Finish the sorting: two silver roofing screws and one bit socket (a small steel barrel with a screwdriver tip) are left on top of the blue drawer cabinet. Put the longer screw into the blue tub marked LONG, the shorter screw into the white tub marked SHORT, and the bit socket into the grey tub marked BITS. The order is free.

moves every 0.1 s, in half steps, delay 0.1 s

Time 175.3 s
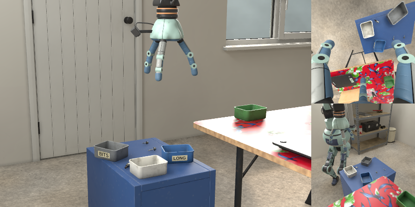C513 R509546562501600500530499596142t500418647i571541647m429541647e432455532

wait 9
R500500503t500501500i499500500m501500500
R498502511t500512500i490494500m510494500
R495506524500498500500
R491522544t500510499i491495499m509495499
R487538560500498500500t500507499i491495499m509495499
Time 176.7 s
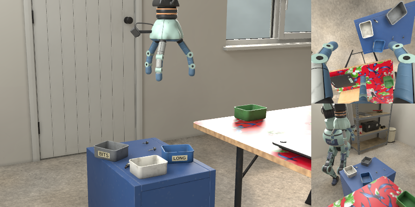C513 R508546564501600500529499596128t500428647i562536647m438536647e432455534

R486550568500498500500t500506500i490495500m510495500
R484556572500498500500t500505500i490494500m510494500
R486558571500496500500t500506500i489494500m511494500
R486560571t500507500i490494500m510494500
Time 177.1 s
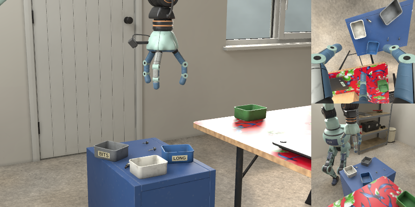C513 R506556578501600500528500596106t500436647i551530647m449530647e434460541

R485560569t500508500i490494499m510494499
R485560569500498500500t500509500i490494495m510494495
R486562568500496500500t500509500i490494491m510494491
R486562568t500509500i488493488m512493488
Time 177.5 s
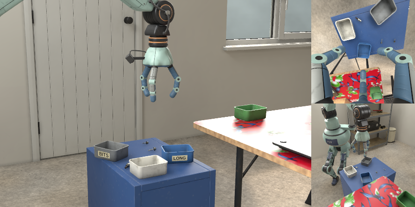C513 R502569594500600500526500597079t500446646i538522645m462522645e438469551

R485562566502498499500t500512495i490494491m510494491
R486562568t500512491i490494495m510494495
R488562567502498499500t500512489i491495498m509495498
R486564568501496502500t500512491i495497499m505497499
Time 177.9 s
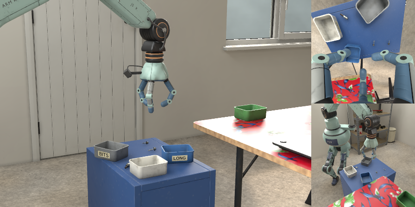C513 R500583608501600500524500597048t500461642i525514633m475514633e440479561

R487564565t500509495i495497500m505497500
R487564565502498499500t500507498
R487566565502498499500t500505499
R487564562502498499500t500504500
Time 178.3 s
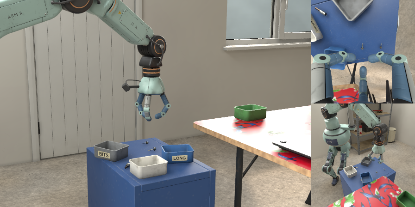C513 R497597623500600500522500597030t500473633i518510633m482510633e441494571

R487564560500496500500t500506500
R488562557t500505499i496498498m504498498
R491552542502498499500t500503500i499500500m501500500
R495534524i501500500m499500500
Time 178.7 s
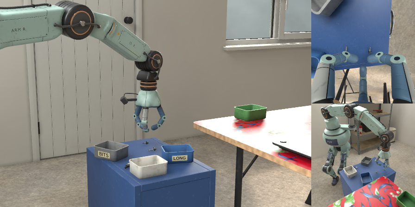C513 R494610636499600499520501598023t500480633i516509632m484509632e439513580

R498520511
R499510506
hold
R501500502
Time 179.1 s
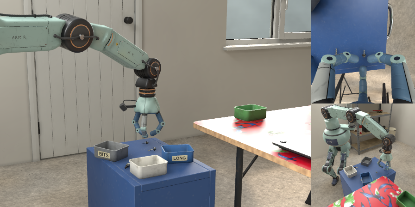C513 R494616640500600500520500598023t500481633i517509633m483509633e438521582

hold
hold
hold
R500504500
R497510500
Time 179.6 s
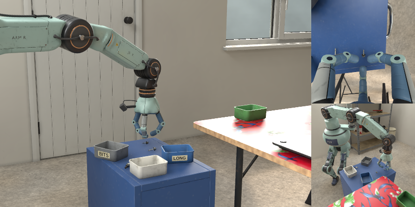C513 R494616640500600500520500598023t500481633i517510633m483510633e438521582

R497512500
R498512501
R498512501
R500512500
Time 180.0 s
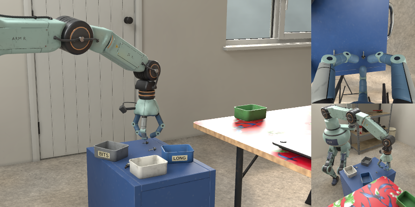C513 R493618640500600500520500598023t500481633i517509633m483510633e437523582

R500510500500498500500
R500510500
R500510500
R500512500
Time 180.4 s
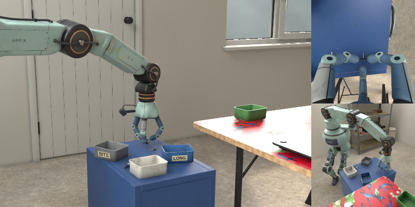C513 R493620640500600500519500598023t500481633i517509633m483510633e437525582

R500512500
R500510500
R500510500
R500512500
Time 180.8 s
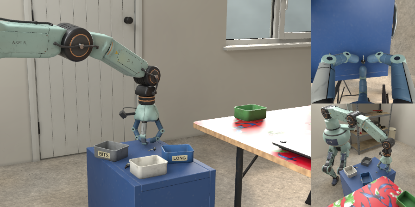C513 R493623640500600500519500598023t500481633i517509633m483510633e437527582

R500512500
R500500500
hold
hold
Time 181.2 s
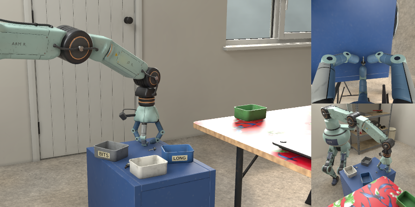C513 R493624640500600500519500598023t500481632i517509632m483509632e437529582

hold
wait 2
R500502500t500503500i497499500m503499500
Rt500505500i496498500m504498500
Ri496498500m504498500
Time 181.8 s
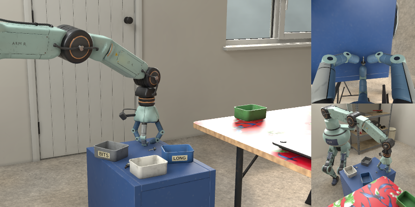C513 R493624640500600500519500598018t500484633i515509632m485509632e437529582

Rt500504500i496498500m504498500
R500502500t500504500i496498500m504498500
Rt500504500i496498500m504498500
Rt500504500i496498500m504498500
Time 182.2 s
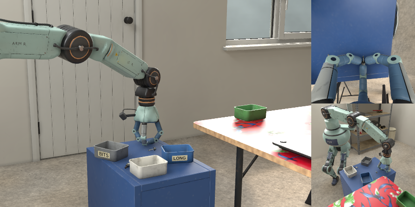C513 R493624640500600500519500598009t500488632i511507632m489507632e437529582

Rt500500499i499499499m501499499
Rt500502498i496498497m504498497
R500504500t500504497i494497495m506496495
Rt500504497
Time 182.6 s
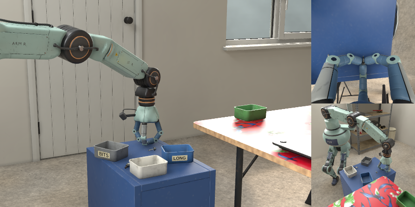C513 R493624640500600500519500598007t500489632i510506632m490506632e437529582

R499500498i494497496
R500486493500494500500m506497496
R502470483500488500500
R503458458500482500500
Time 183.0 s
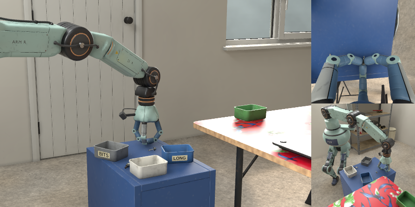C513 R493622639500600500516500599006t500489631i510506631m490505631e437526582

R501456429498478501500
R501458409498476501500
R502468400500476500500
R502476396500476500500
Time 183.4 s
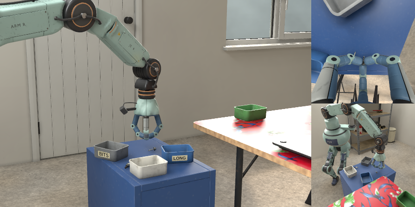C513 R494614623500600500500500600006t500489631i510506631m490505631e441505575

R502482396500476503500
R503486395500476503500
R503490395498476501500
R502496393498476501500
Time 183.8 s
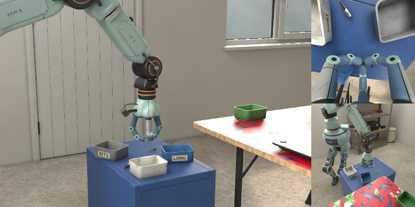C513 R494610601500600501482499598006t500489631i510506631m490505631e445490562

R502500393498476501500
R503506395500476500500
R502512403500478500500
R502518423498480501500
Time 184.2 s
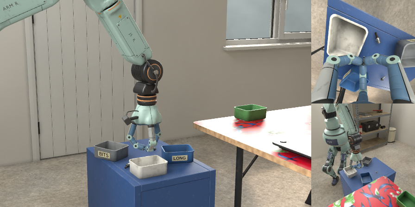C513 R494611578500600501464499593006t500489631i510506631m490505631e447482550

R501522449498482501500
R501520474500488500500
R500514490
hold
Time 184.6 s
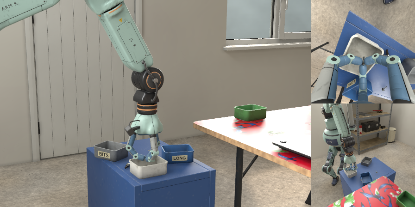C513 R494615568500600501454499589006t500489631i510506631m490505631e449482543

hold
hold
R500498500t500502498i496497497m505498497
R502496499t500501499i499499499m502499499
R500496497t500499500i501501500m499500500
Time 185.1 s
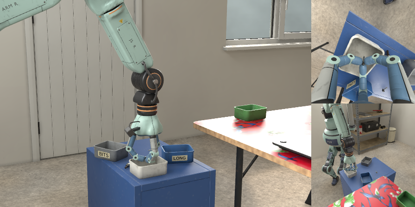C513 R494615568500600500454500589006t500489631i510506631m490505631e449483543

R500494500499498498500t500497500i502502500m497502500
R497488502496492498500
R494484505493486498500t500499500m500500499
R487480512489478496500t500491500i508504500m493504500
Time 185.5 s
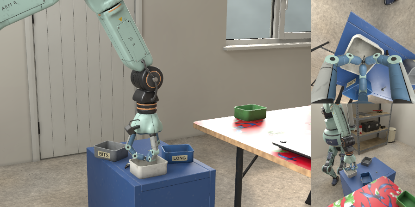C513 R494613568501600499452501588012t500486631i512507632m487507632e449481544

R478480521488474494500t500491501i508504501m493504501
R466488531486472495500
R457496535485472496500t500497501i503502501m497502501
R453506538485472496500
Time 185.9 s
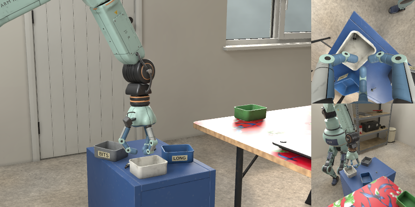C513 R490610572505599491437510577027t500478632i519511632m481510632e445478549

R458514537485472496500
R469518529484472499500
R479520518484472499500
R487518510486474498500
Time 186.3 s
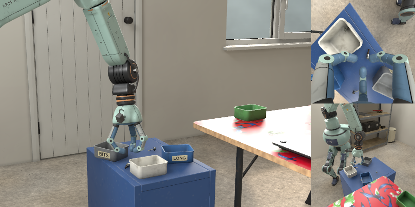C513 R481612579510598481423520561030t500477633i520511633m480511632e441479558

R492514506487478500500
R498508504493488500500
R500504500497494500500
hold
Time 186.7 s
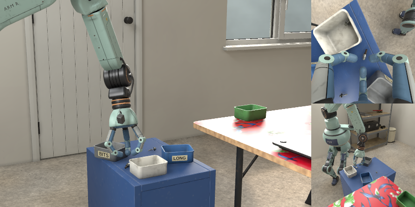C513 R479615581514596474415525546030t500477633i520512633m480511632e440482562

hold
hold
R500516500498500501500
R499530498500498503500
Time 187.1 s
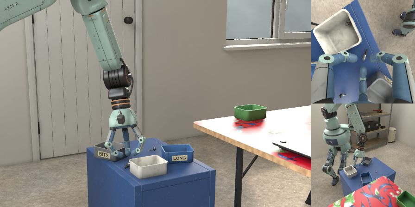C513 R479615581514596474414525545030t500477633i520512633m480511632e440482562

R500536497500496503500
R500534497500496500500t500506500i496498500m504498500
R502524499
R500514500500498500500t500506500i496497500m504498500
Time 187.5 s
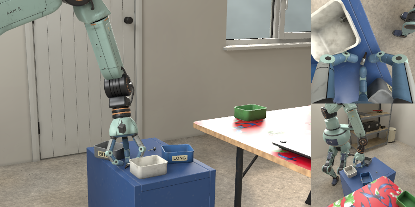C513 R479623580514596474413524543025t500480633i518511633m482510632e442487564

R499510498t500504500i496497500m503498501
Rt500503500i496497500m503498501
Rt500504500i495498500
Rt500504500i495498500m503499501
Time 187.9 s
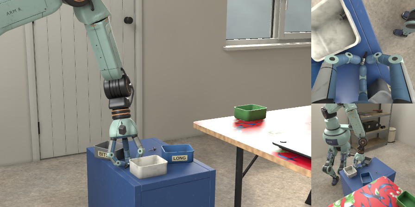C513 R480623581514596475413524542015t500485633i514507633m486507632e443488564

Rt500505500i495498500m503499501
Rt500500499i499499499m499501501
Rt500502497i496497496m502499498
Rt500504497i493495494m505498497
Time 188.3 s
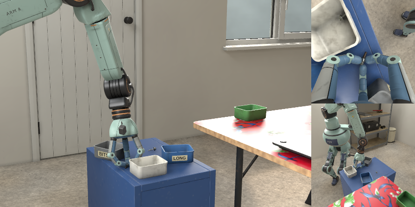C513 R480623581514596475413524542012t500487633i512507634m487507632e443488564

Rt500506496i492495493m507497496
hold
R500506497497502500500m506497497
R500496497500508500500
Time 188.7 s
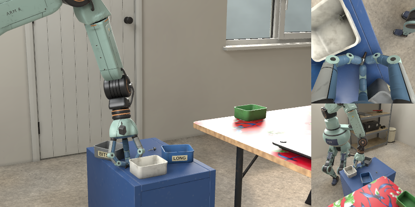C513 R480623581514596475413524543012t500487633i512507633m487507631e443488564

R499482498506516501500t500505497
R493462508512524499500i493495494m506498497
R487446520514530499500t500503498i494496495m505499498
R477446535514532502500
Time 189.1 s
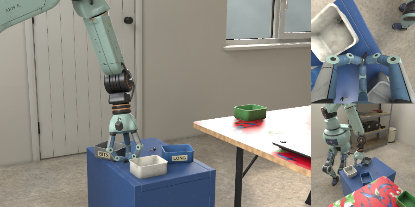C513 R478618582511597480419521555012t500487633i512507633m487507632e442484562

R467454553515532504500t500504498
R459472561515532504500i493495495m505498497
R457488565515532504500t500505497i492495494m506497496
R461504562515534504500m507497496
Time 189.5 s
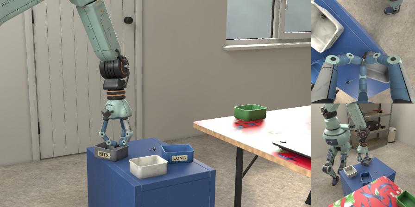C513 R471609593506599489435512575012t500487633i512507633m487507632e437476562

R465514554514534505500
R477520535512530506500
R487518520511524504500t500503498i494496495m504498498
R495514506508514504500
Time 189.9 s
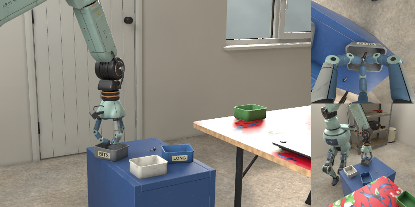C513 R465612604501600497454503589012t500487633i512507633m487507632e435478566

R498508501504506502500
Rm505498497
hold
hold
Rt500502499i497498498m502499499
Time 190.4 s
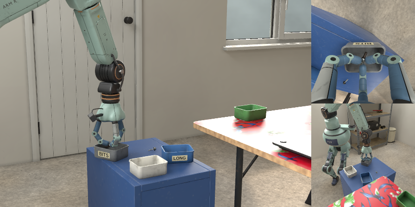C513 R464614604500600500458500591012t500487633i512507633m487507632e436479566

R498498501t500501500i499500500m500500501
R498496501t500498500i502501500m498501500
R500492500500502500500t500499500i501500500m499500500
R504488502500508500500t500495500i504502500m497502500
R512484506500516500500t500494500i505503500m497502500
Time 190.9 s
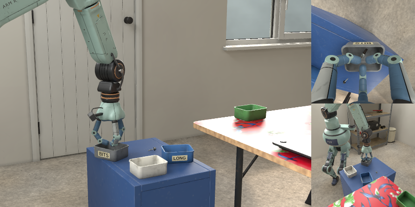C513 R464613604500600500458500591014t500486633i513508633m486507632e436478566

R528484514500526500500i504502499
R547486522500532500500m499502500
R561494527500532500500
R569500531500532500500
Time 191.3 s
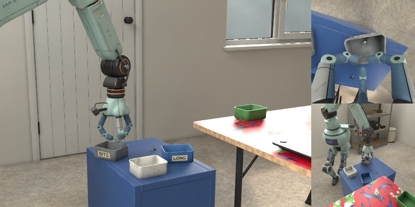C513 R470610607500600500475500597023t500480633i517510633m483509632e436479566

R571506531500534500500
R573510533499534498500
R568516534499532498500
R567518532502532499500
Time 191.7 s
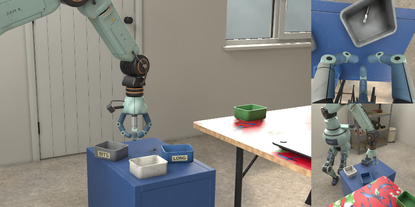C513 R485610614500600499500501600024t500480633i517510632m483510632e441490568

R561522527502534499500
R548522521500532497500
R532520516500528497500
R517516510500526500500
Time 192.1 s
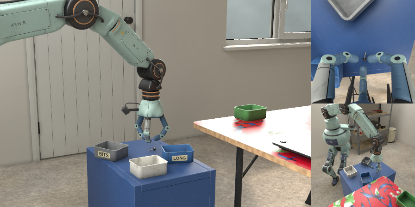C513 R498615619500600500524501597024t500480633i517510632m483510632e444505571

R508512504500516500500
R503506500502506499500
R500504500
hold
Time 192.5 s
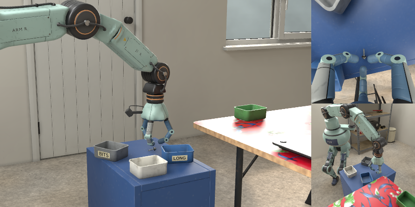C513 R501617620500600500536500593024t500480633i517510632m483510632e445510572

hold
hold
R498510501
R498520501
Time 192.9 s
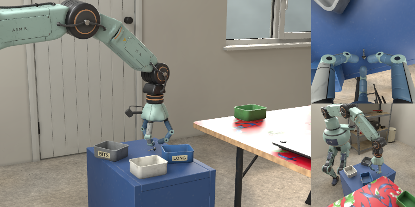C513 R501618621500600500536500593024t500480633i517510632m483510632e445510572

R498526501
R498526501t500506500i496498500m504497500
R498520501
R500512500t500505500i496498500
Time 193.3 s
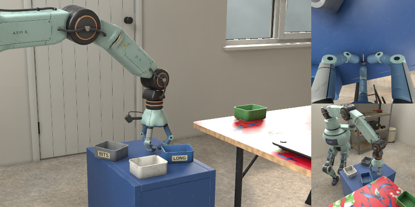C513 R500623621500600500536500593019t500483633i516509633m485509632e445514573

R500506500t500504500i496497500m504498500
Rt500504500i496497500m504498500
Rt500504500i496497500m504498500
Rt500500499i499500499m501500499
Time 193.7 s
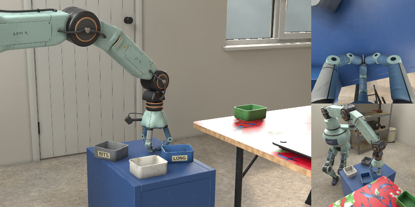C513 R500624621500600500536500593009t500488633i512506633m488507633e445515573

R500504500t500501498i497498497m504498497
Rt500504496i494497495m506496495
Ri493497496m507496496
hold
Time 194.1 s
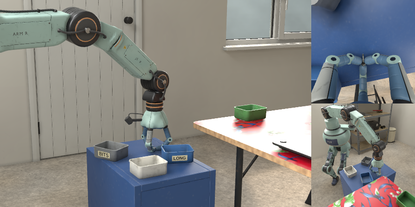C513 R500624621500600500536500593008t500489631i511506631m489506632e445515573

R500498500
R500486497500492500500t500504498
R505470494500484500500
R517448480500478500500
